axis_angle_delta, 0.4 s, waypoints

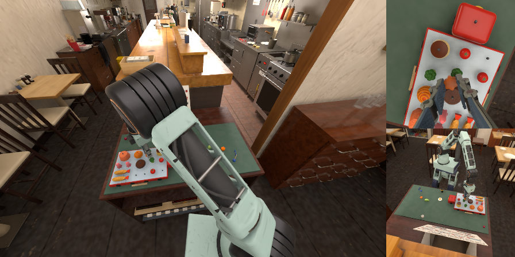R 378 424 112, 0 -1 -100, -69 -73 0, 25. Base. Camera 1 142 707, 70 6 -71, 8 -100 0

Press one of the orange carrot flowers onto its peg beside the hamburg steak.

position: -8.0 4.0 -1.5; rotation: -0.04 0.21 -0.98 2.0; gripper: 0.0
base: 0.0 0.0 0.0
